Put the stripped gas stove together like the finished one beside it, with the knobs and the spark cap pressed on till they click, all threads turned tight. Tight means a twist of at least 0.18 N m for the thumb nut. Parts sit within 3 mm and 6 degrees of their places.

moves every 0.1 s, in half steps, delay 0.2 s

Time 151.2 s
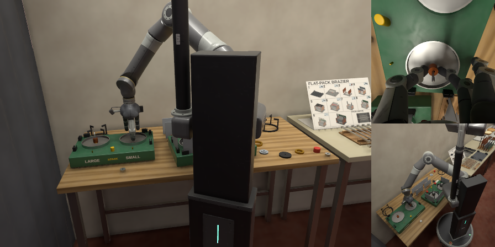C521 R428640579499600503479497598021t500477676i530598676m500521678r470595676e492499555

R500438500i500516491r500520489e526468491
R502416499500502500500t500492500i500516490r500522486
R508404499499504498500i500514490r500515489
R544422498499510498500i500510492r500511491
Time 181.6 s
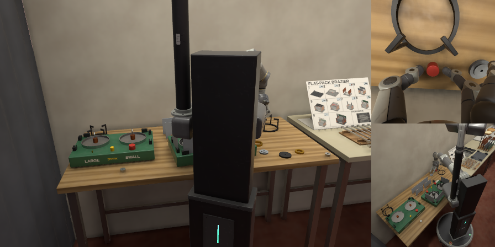C521 R613657668497600499402496480045t500465676i530624657m500533678r470625657e575552586

Rt500505500m500494500
Rt500505500m500495500
R500500500m500495500
Rt500504500m500494500
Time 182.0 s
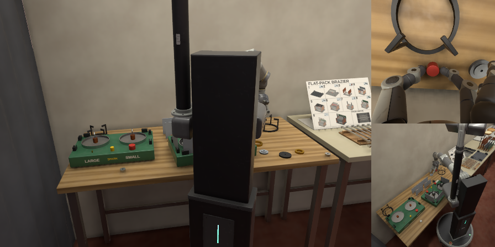C521 R613657668497600499402496480031t500471676i530624657m500525678r470625657e575552586

Rt500505499i500500501m500490497r500499501
Rt500519493i500495505m500470487r500494505
Rt500532485i500493506m500454473r500493506
R500498500t500536482i500491508m500450468r500492506
R500492500t500536482i500491507m500449468r500492506
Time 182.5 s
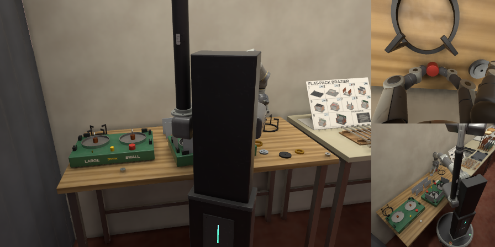C521 R613657668497600499402496480026t500473676i530624657m500522678r470623658e575552586

R500482500i500492506r500492506
R500470500i500492506r500492505
R496458499t500535483i500493505r500492505
R477442489r500492505e478420497
